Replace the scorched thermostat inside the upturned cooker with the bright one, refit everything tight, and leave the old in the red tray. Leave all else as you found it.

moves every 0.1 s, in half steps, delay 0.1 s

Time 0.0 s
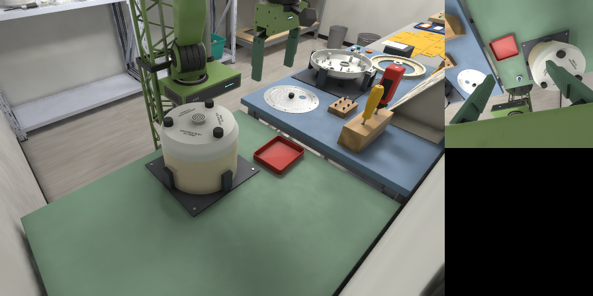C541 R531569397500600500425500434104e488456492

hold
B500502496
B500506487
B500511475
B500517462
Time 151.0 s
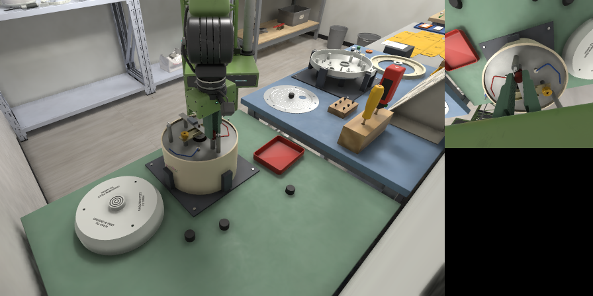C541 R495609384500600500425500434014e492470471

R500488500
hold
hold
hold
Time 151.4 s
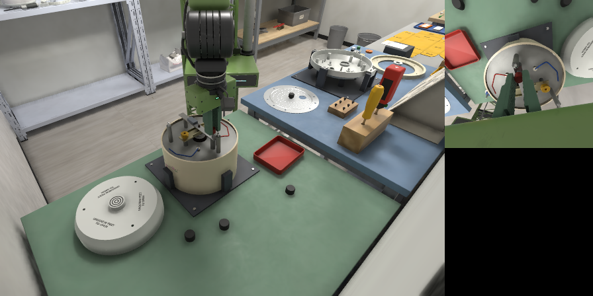C541 R495607384500600500425500434014e492469473

hold
R503480494500502500500
R508462483500504500500
R520468456500510500500
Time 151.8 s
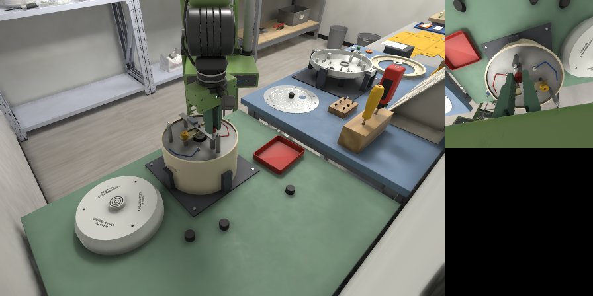C541 R495604383500600500424500435014e492469473

R533486427500516500500
R545498407500520500500
R549498401498524500500
R548500397498524500500
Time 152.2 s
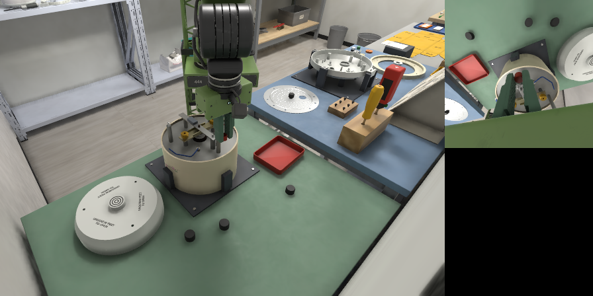C541 R503601367500600500416500445014e495474466

R548504397500524500500
R548510397498526500500
R547524401498528500500
R542548414498530498500
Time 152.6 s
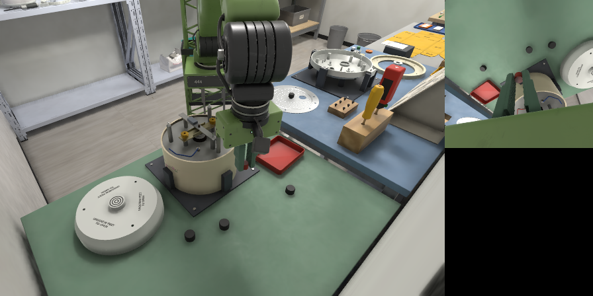C541 R514602344499600500407500463014e501488450

R533574428498530498500
R522596454500530500500
R512608475500528500500
R503614490498526500500
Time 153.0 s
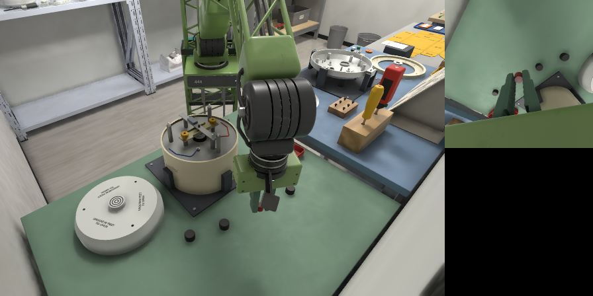C541 R520620331500600501401500485014e506505436

R500610498498522500500
R500600502500516500500
R500586502500512500500
R500564502
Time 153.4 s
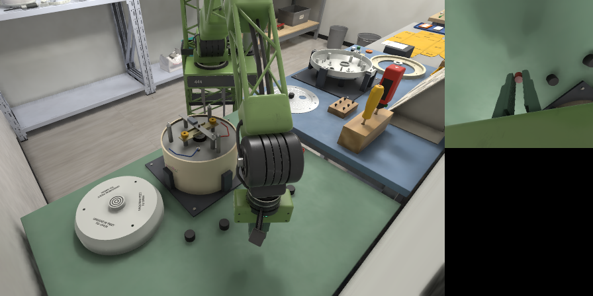C541 R520642330500600500400500500014e507516428

R500546500
R500524500
R500514500
hold
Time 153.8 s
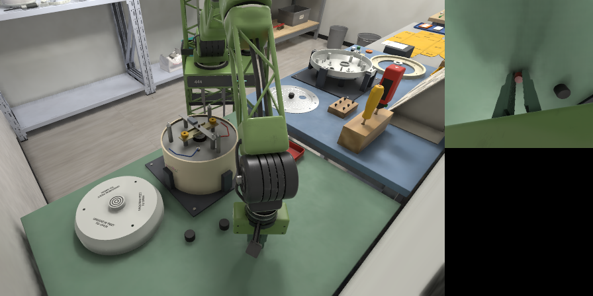C541 R520651331500600500400500501014e508522425

R500502500
hold
hold
R500502500500500500511
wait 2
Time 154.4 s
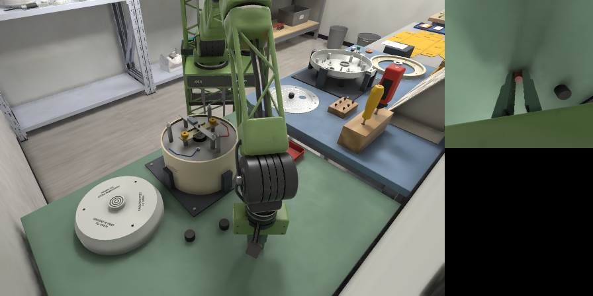C541 R520652331500600500400500501020e508522424

hold
R500500500
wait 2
R500470500
R500436500
R500408500500494500500
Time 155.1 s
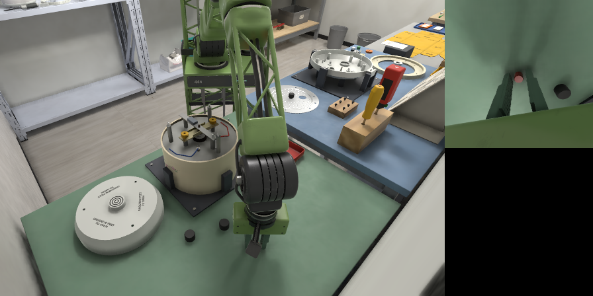C541 R520650330500600500400500501026e508521425

R500396498500486500500
R498386502500482500500
R497384506500480500500
R490390519500476500500
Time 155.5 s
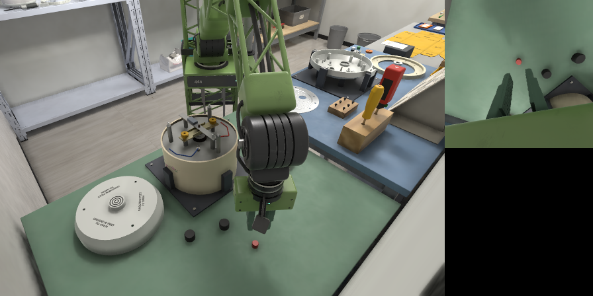C541 R520627331500600500400500493026e507510432

R479398536500474500500
R466416562500474500500
R453444581502474500500
R445470596502476500500
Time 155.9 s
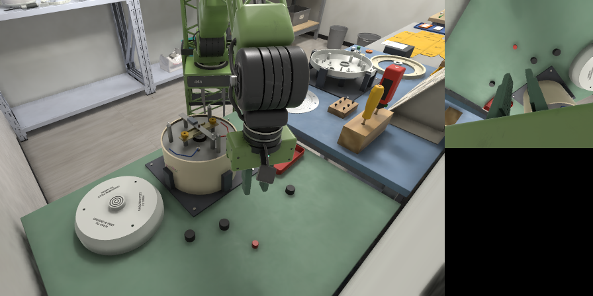C541 R516605339500600499403500474026e503495444

R443488600500478500500
R443496602500480500500
R442498604502480500500
R442500604502480500500
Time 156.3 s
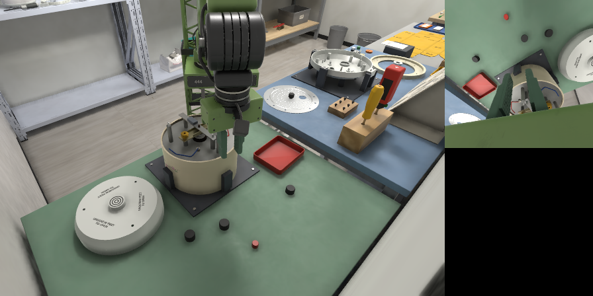C541 R504601360500600499409500458026e496479460

R441500602502480502500
R441500602502480502500
R443502600502480500500
R447504594500482500500
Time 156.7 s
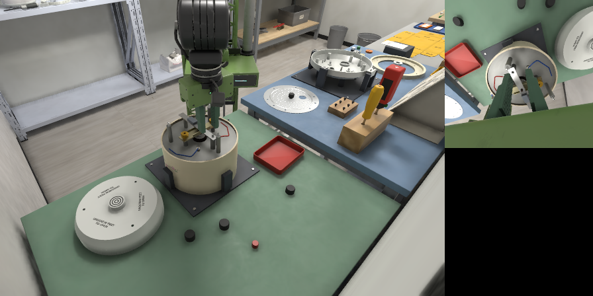C541 R491601383500600500417500444026e489468475

R453510581500484500500
R471526551502490500500
R486538523502496502500
R497540506
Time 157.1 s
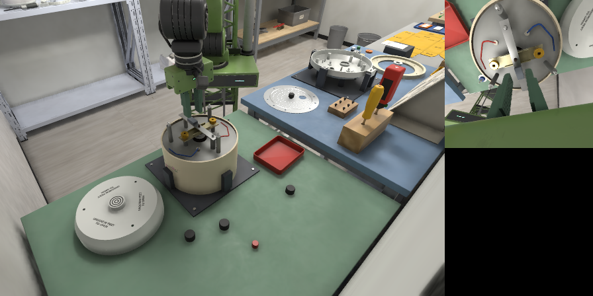C541 R481604400501600499424500435026e484462484

R498528502
R500520500500500500500
R502514500
hold
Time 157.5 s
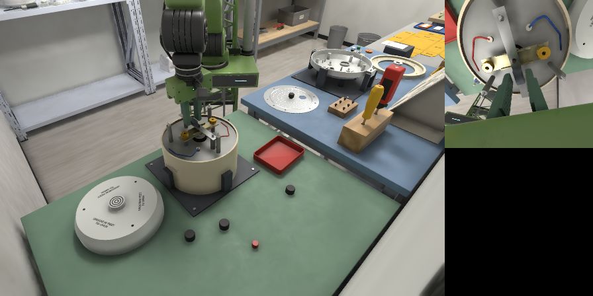C541 R480611401500600500424500434026e484464481

hold
hold
hold
hold
R500500500500500500474
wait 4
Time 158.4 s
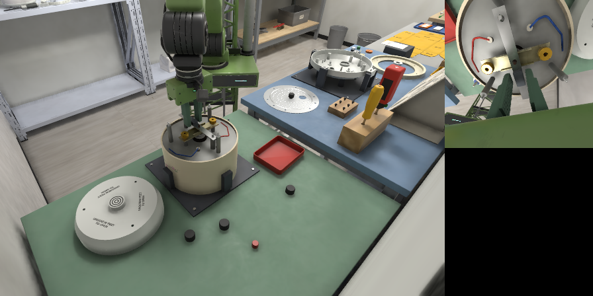C541 R481612401500600500424500434026e484464480

hold
hold
hold
hold
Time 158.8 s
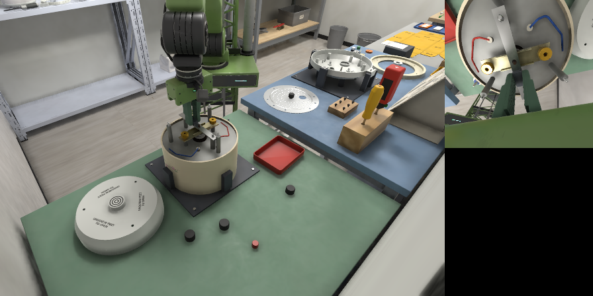C541 R481612401500600500424500434015e484464480

hold
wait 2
R500478498
R504456496500504500500
R526448481500518500500
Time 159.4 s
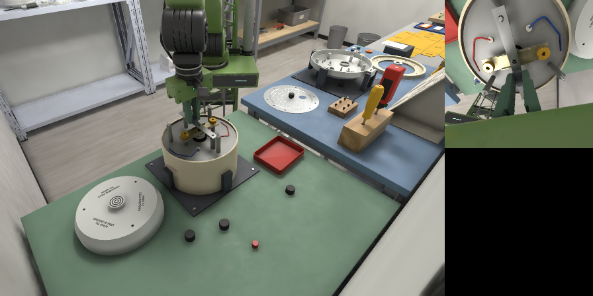C541 R481609400500600500424500435014e484464481

R554456461500534500500
R579474442500548500500
R592492435500558498500
R596500431498562498500
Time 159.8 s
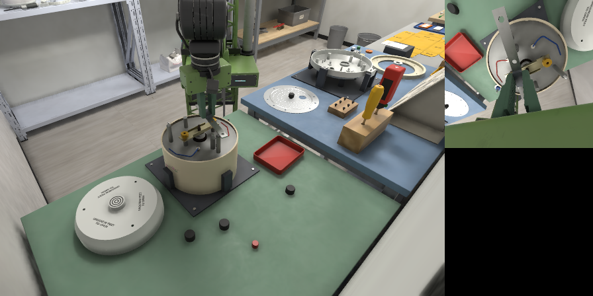C541 R494601391500600500409500459014e490464481

R596502431498564500500
R596502433500564500500
R592512433500560498500
R579540442498552498500
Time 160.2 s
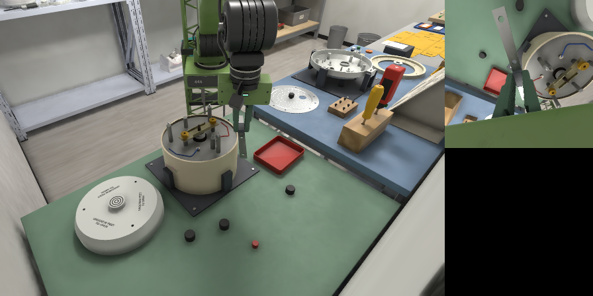C541 R515601376500600501400500506014e501471471

R564570454498542500500
R537598470500526500500
R515610489
R502616498498502498500
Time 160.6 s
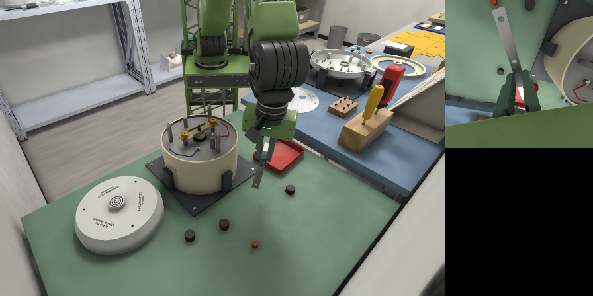C541 R526618368500600501405499532014e509482458

R500616502
R498604500
R498588500500500500500
R500566500
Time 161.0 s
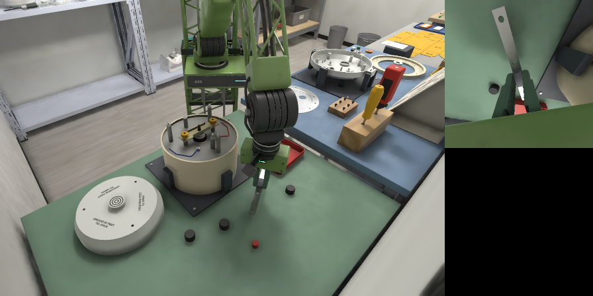C541 R526642368500600500405500532014e511494447

R500546502
R500524502
R500514500
hold
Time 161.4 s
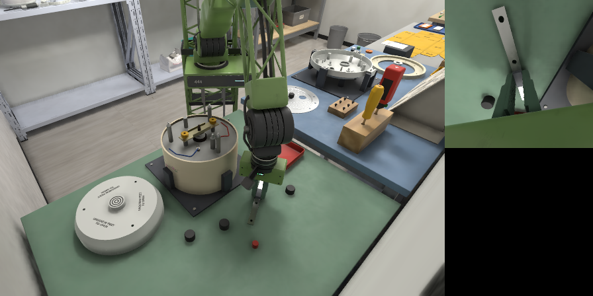C541 R527651368500600500405500532014e512500442

hold
hold
R498502500502500500511
hold
hold
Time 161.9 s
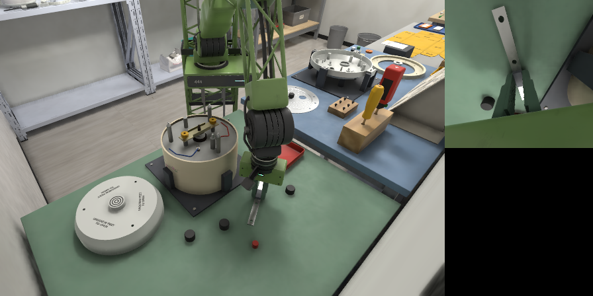C541 R526651368500600499405500532015e513500441

hold
hold
hold
R500468500
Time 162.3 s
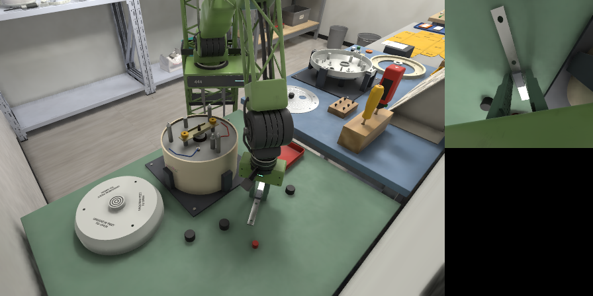C541 R526652368500600500405500532026e512500441

R500436500500506500500
R500412502500530500500
R502406500500554500500
R500400500500570500500
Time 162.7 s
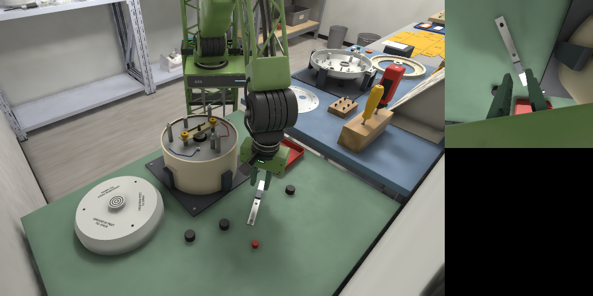C541 R526637368500600500411500546026e511494447

R498402502500578500500
R494412505500582500500
R491418511500582500500
R482428520500582500500
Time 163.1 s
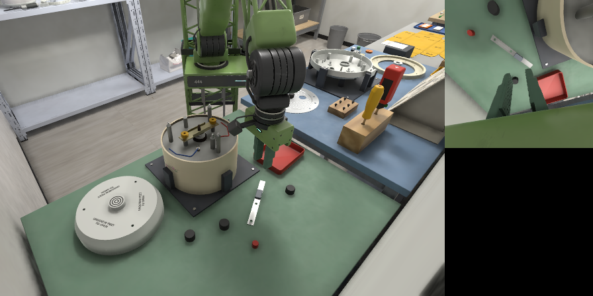C541 R526617368500600500453500588026e509483457

R475438529500584500500
R464450540500586500500
R456462548502586500500
R447476557502586500500
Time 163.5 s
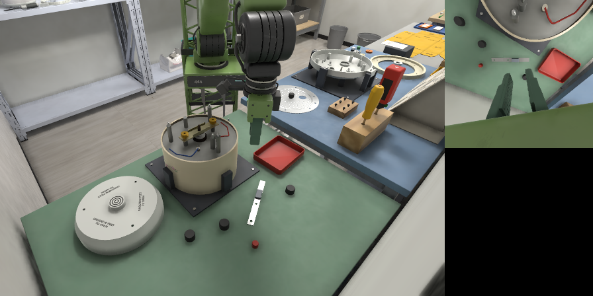C541 R519604376500600500515500599026e505474467

R440488566500586500500
R435494573500584500500
R433498575500584500500
R434504571502580500500
